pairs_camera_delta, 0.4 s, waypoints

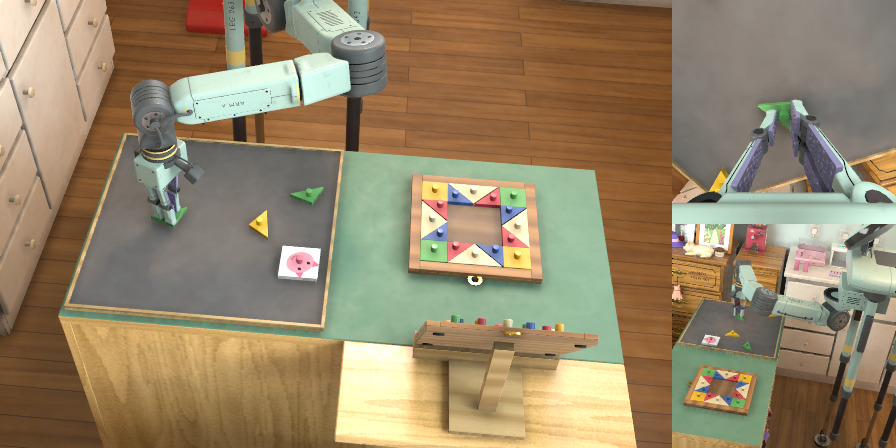R -309 -30 1675, -3 66 75, -49 64 -59, 17. Base. Camera 2022, 3 -66 -75

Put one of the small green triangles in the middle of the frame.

position x=+0 y=-6 z=-7 rotation rx=+0.0 ry=+0.0 rz=+0.1 grip=-17 | base forward=+0 left=+0 turn_left=+0.0
